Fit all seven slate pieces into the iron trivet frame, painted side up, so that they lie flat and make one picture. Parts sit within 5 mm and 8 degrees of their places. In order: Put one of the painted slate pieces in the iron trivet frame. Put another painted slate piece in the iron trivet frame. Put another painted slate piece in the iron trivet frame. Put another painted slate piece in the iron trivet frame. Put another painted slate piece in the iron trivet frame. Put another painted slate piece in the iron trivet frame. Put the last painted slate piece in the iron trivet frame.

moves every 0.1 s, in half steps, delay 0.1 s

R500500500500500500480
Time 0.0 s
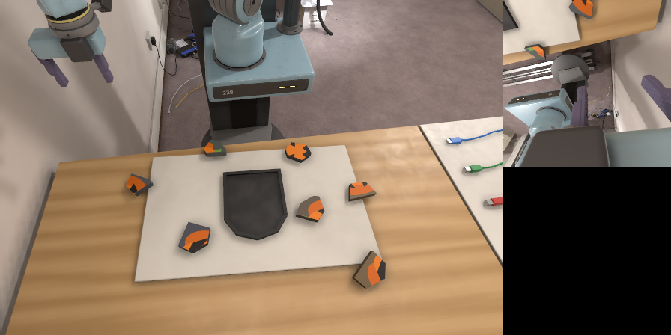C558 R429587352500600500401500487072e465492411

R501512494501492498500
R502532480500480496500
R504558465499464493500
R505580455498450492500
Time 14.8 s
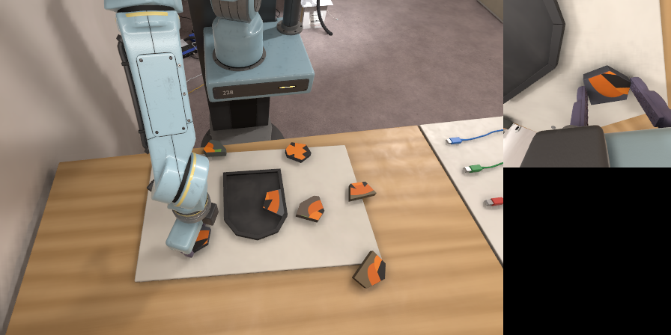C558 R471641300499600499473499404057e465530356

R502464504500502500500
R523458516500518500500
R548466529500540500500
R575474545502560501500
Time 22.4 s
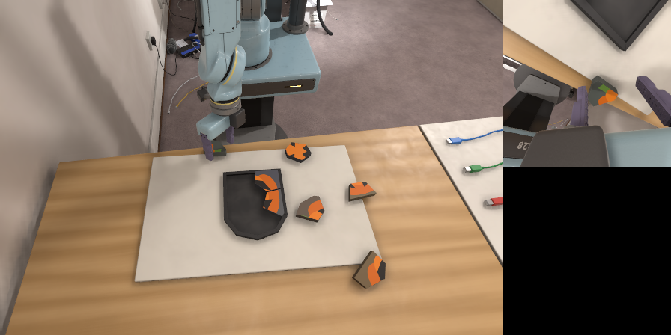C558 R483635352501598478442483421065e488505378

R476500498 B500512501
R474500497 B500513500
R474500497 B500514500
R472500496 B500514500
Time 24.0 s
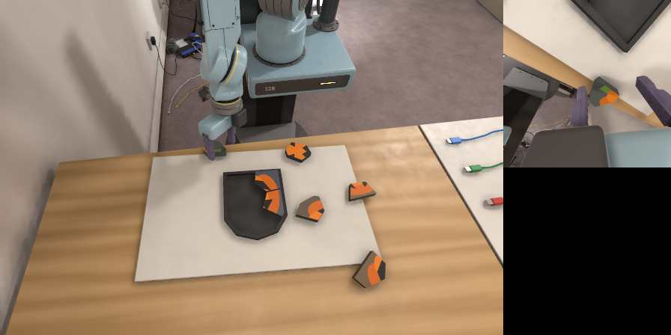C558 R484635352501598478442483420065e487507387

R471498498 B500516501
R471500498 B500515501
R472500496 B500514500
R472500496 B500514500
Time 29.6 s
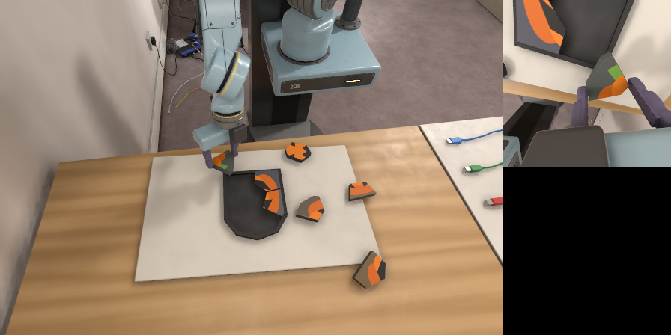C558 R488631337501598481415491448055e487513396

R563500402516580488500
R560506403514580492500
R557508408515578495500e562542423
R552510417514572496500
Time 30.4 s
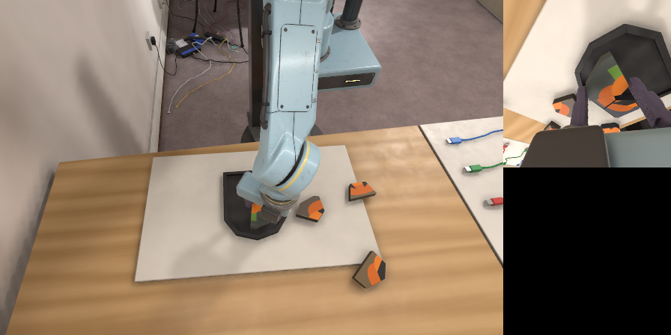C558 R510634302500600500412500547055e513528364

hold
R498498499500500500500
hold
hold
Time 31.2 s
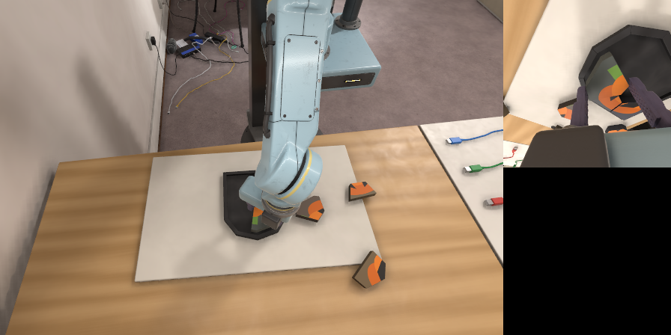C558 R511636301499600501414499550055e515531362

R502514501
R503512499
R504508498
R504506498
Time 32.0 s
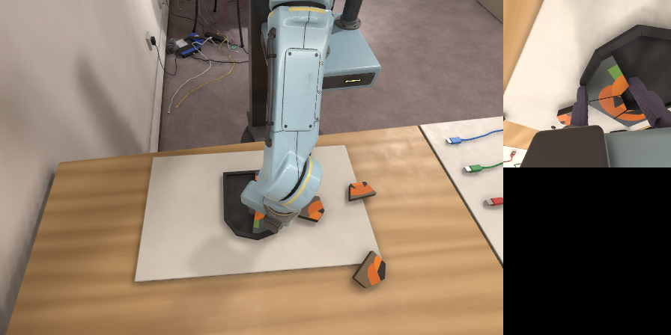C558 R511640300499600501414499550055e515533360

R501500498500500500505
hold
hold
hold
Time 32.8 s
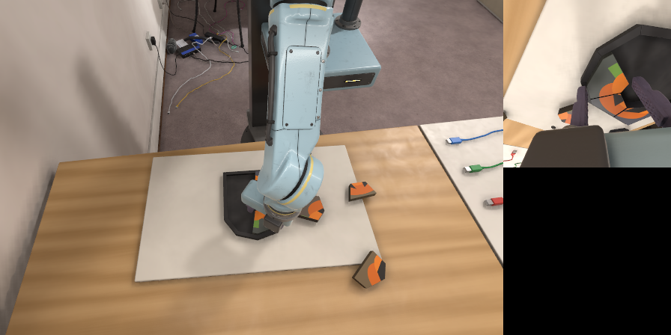C558 R512638300499600501414499551060e515533361

R546482476503504502500
R573486461505506503500
R593488450506508506500
R601494445506510506500
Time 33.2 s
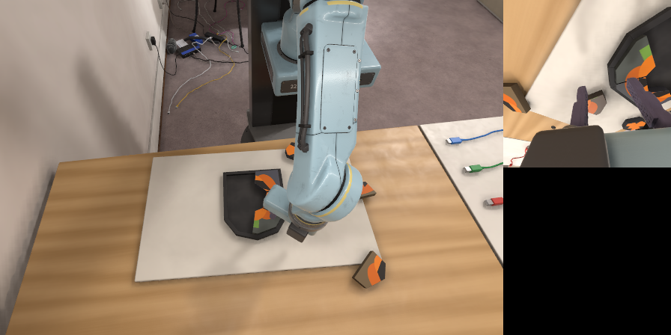C558 R521634295498600503415497553053e523533358

R602498446506510506500
R600504446506510506500
R601510445506508506500
R587514453504508505500
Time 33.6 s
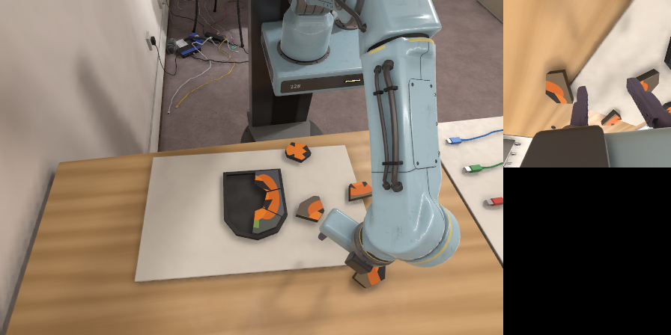C558 R547634281493599509420489560053e540545351

R570516462504506505500
R555514469503504502500
R541514477502504501500
R520510489
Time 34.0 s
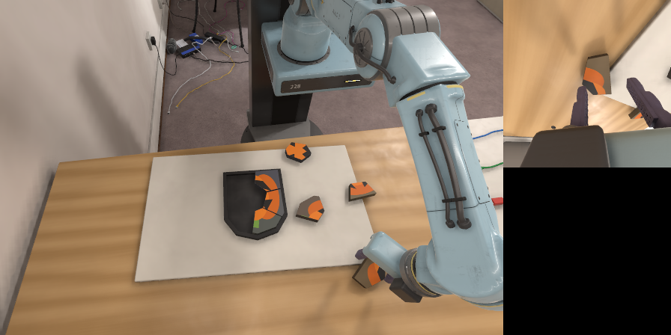C558 R562637273491599512423485562053e552564346

hold
R501500498500500500500
hold
hold
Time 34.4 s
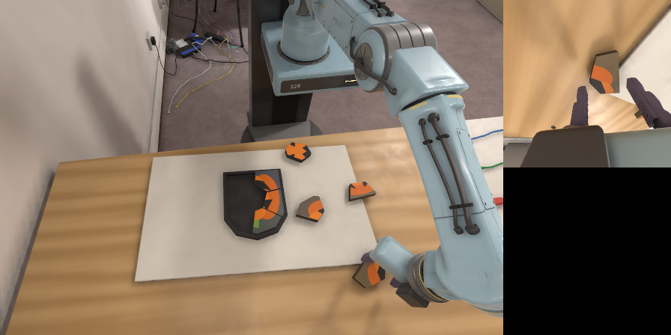C558 R563637272490599512424485563053e554570345

R496512502
R495524504
R498526503
R498520503
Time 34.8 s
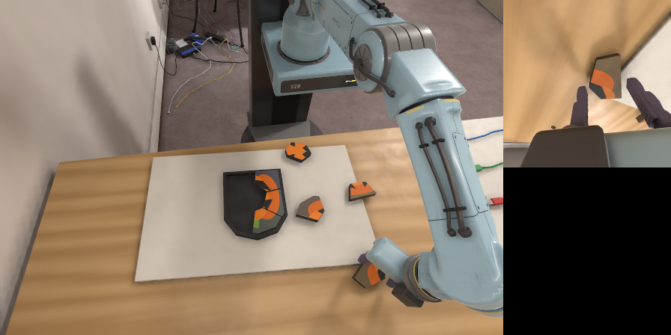C558 R563641273490599513424484563053e554570345

hold
R496502502
R499500502499500502500
R500500500499500502486
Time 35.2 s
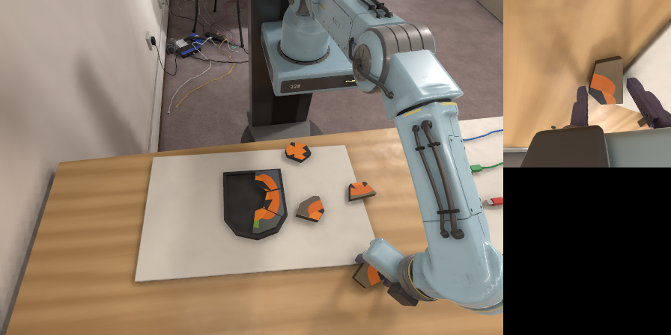C558 R562643274490599512424484563053e553570344

R500500500
hold
hold
hold
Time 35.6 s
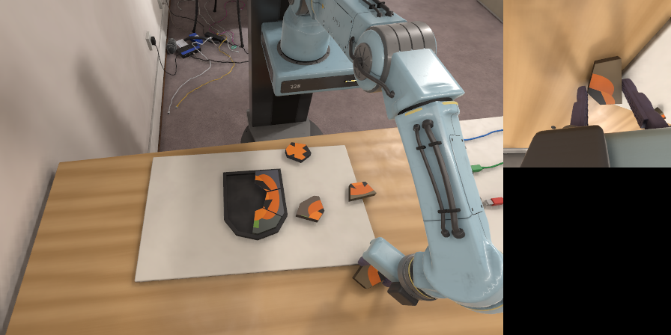C558 R562643274490599512424484563046e554570345

hold
R500500500500500500490
hold
hold
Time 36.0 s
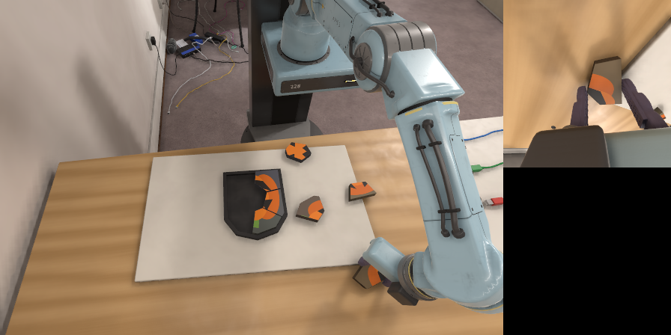C558 R562643274489599512424484563045e554570345

hold
hold
R500474500
R496450502
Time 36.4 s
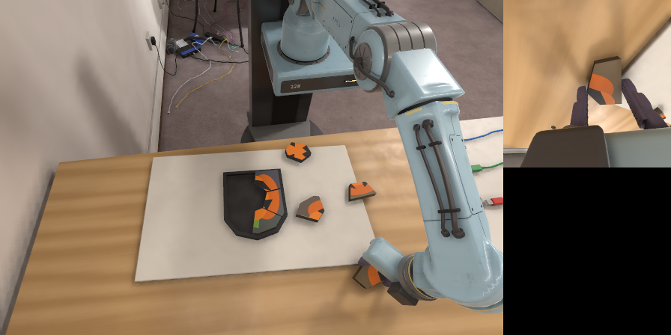C558 R562643274489599512424484563045e554570345

R480450514499506502500
R459468527496514502500
R441478540495518501500e458408525
R427482551494522503500
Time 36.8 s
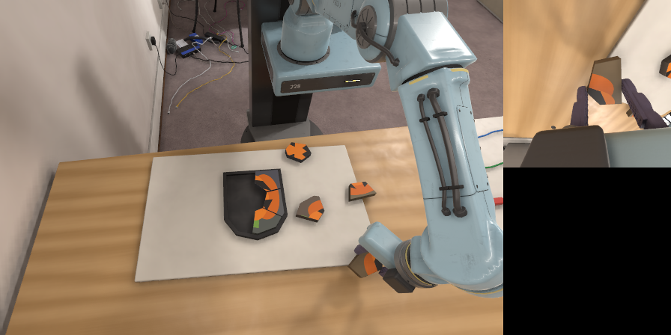C558 R556634278489599511429485569045e551557347

R420488556494526503500
R411490560493530505500
R403492565493530505500
R405496566493530505500
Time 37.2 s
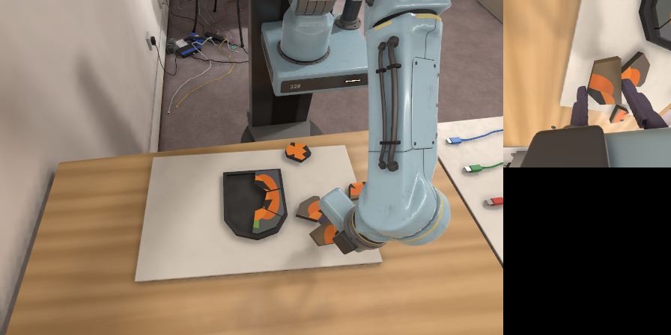C558 R540631288489599507442488581045e541538355

R403498565491530504500
R403500565492530502500
R402504566492532502500
R405508566492532502500
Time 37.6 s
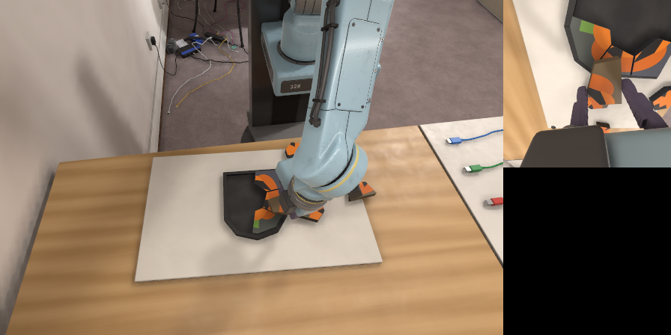C558 R516631305488599503466493594045e533526362

R410508561492528502500
R421510554493524501500
R437510542495520501500
R455510530496514500500
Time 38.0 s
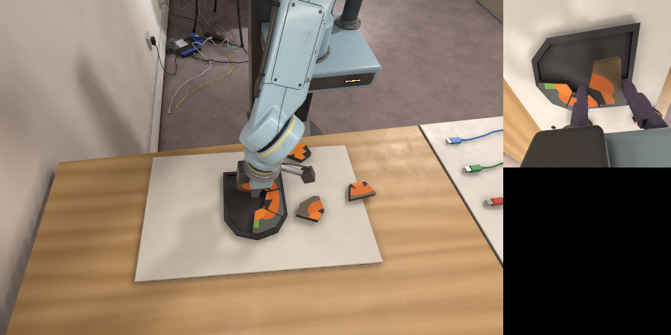C558 R497633317487599499486499599045e524521368

R474506517497508501500
R489502507499504502500
hold
hold
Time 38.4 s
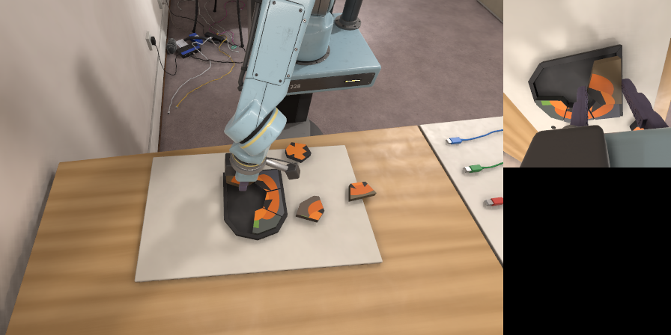C558 R492635321486599498492501600045e520521369

hold
R500504500
R500508500
R500512500501500498500
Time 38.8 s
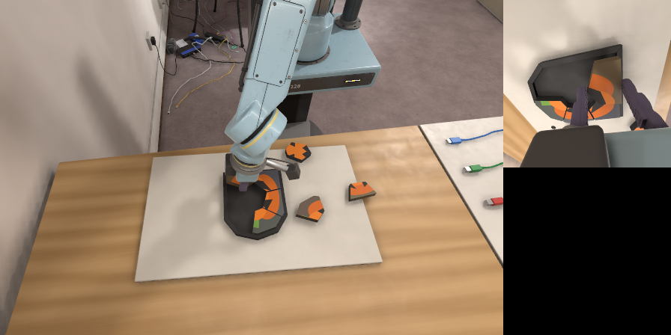C558 R492635321486599498492501600045e520521369

R500514500
R500514500
R502512501
R501510503
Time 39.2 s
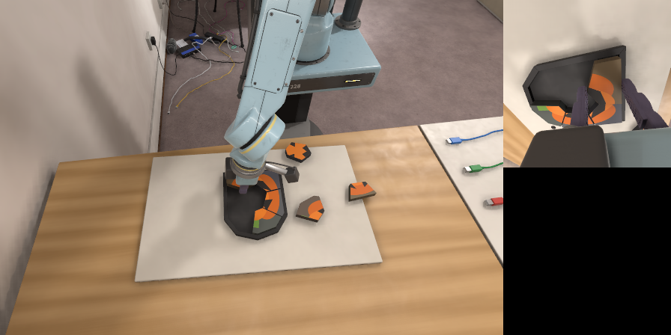C558 R492638321487599498492501600045e520523367

R499506502
R499502502
hold
R500500500
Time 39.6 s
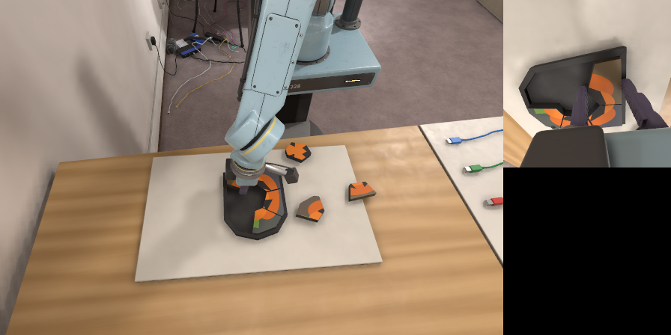C558 R492639321487599498492501600045e519523367

hold
R500500500500500500510
R500500500500500500505
hold
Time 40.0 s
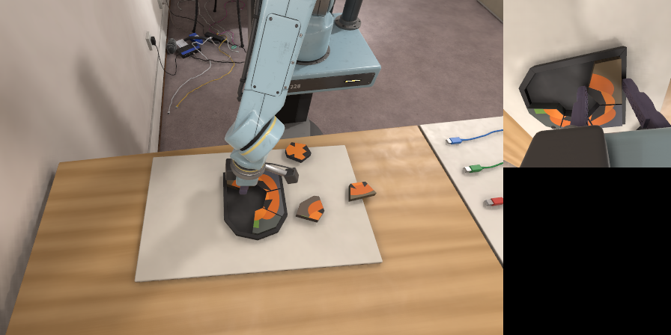C558 R492639321487599498492501600052e519523367

hold
hold
hold
R501488498
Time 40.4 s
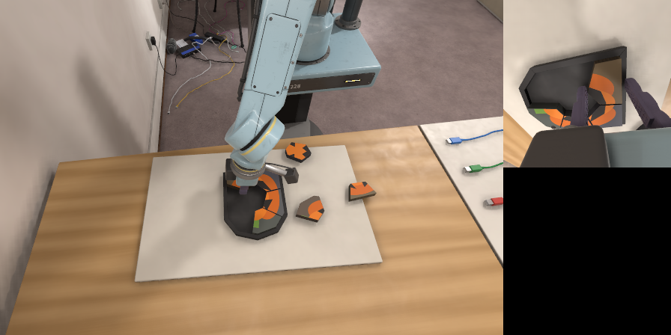C558 R492639321487599498492501600050e519523367

R507476495500498500510
R527472490501486498500e506484513
R549476482504472498500e507486511
R578480473506458494500e516492504
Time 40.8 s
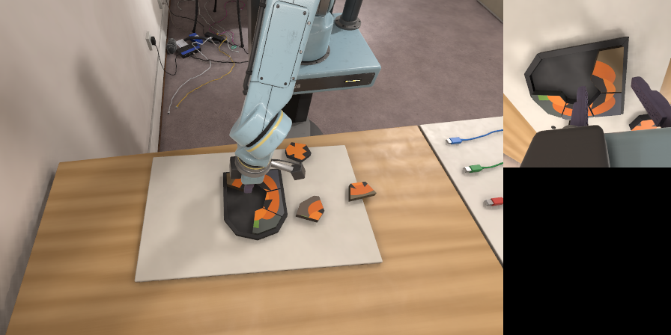C558 R496635319488599498484500599061e520521368

R601484463507444492500e523498497
R610492461507438492500
R610502461506438490500
R599510464505444491500
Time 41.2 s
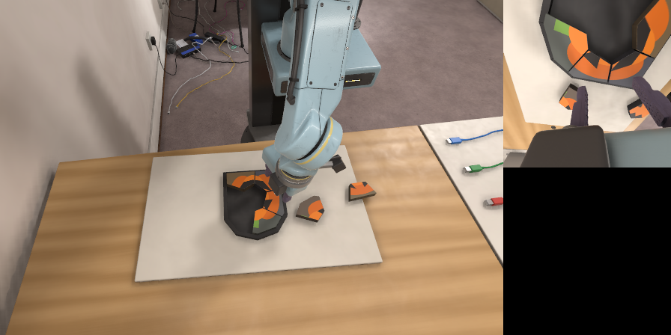C558 R518632312494600499445497583060e525521368

R583516471502454492500
R563516478501466494500
R538514485500478496500
R517508494499490497500
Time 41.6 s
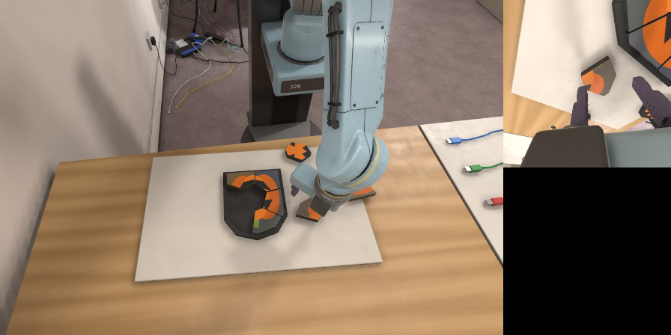C558 R535635306499600501421499562060e528526363

R505502499
R502500501500500500500
R500500500
hold
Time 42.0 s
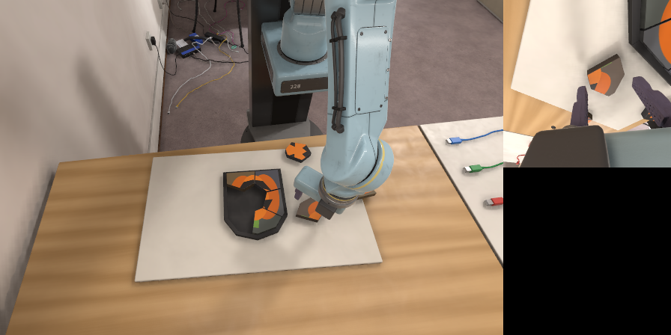C558 R536636305500600500419500559060e529527362

R498510499
R500522500
R500524500
R499520502
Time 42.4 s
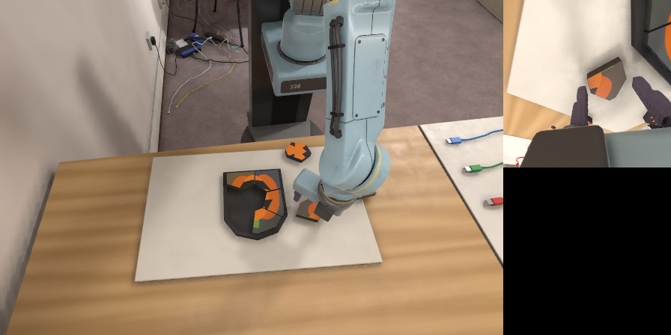C558 R536639305500600501420500559060e529528361

hold
R499504502
hold
R497500501500500500486
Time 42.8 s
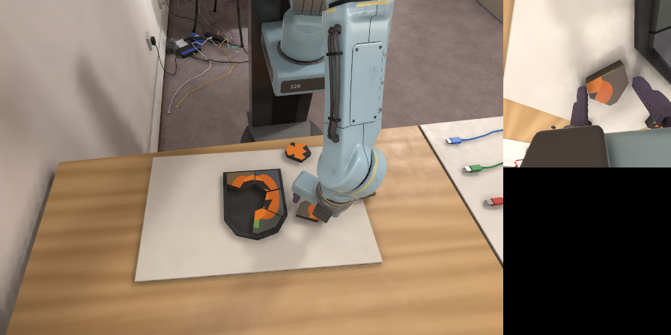C558 R536641306500600500420500559060e529530360

hold
hold
hold
hold
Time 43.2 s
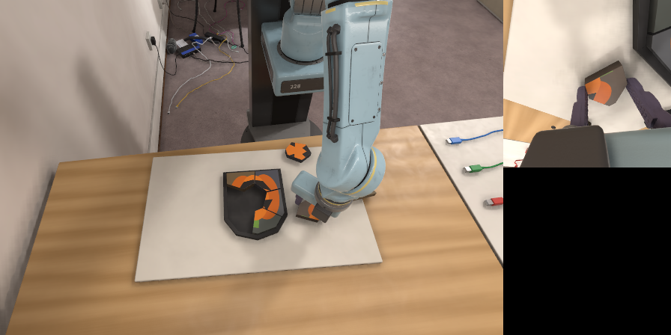C558 R536641306500600500420500559052e529529360

hold
R500500500500500500490
hold
hold
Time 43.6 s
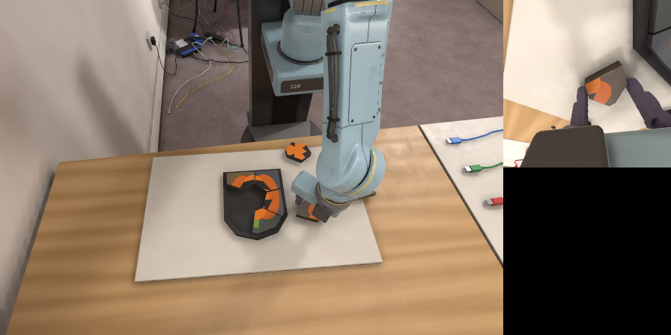C558 R536641306500600500420500559052e528529360

hold
hold
R500482500
R497464501500496500500
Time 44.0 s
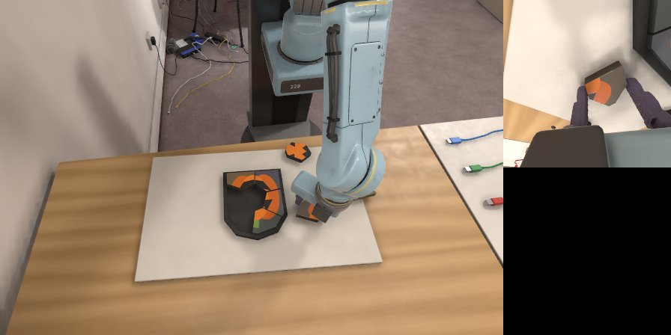C558 R536641306500600501420500559052e528529360

R487462502500482500500
R471470502500464500500
R451478505500444500500
R441484506500428500500
